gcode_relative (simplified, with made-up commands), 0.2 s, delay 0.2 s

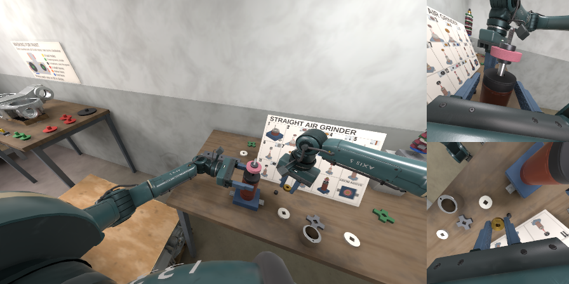R 499 -127 110, 0 0 -100, 47 88 0, 27. L 476 4 132, -2 -100 0, -100 2 0, 75. Base. Camera 111 28 558, 75 26 -61, 33 -95 0

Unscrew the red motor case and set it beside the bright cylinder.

T1 G91 G1 X1.6 Y-8.8 Z-31.7 A-0.2 B0.1 C-8.0 S0.4
T2 G91 G1 X0.0 Y0.0 Z0.0 A0.0 B0.0 C0.0 S34.7
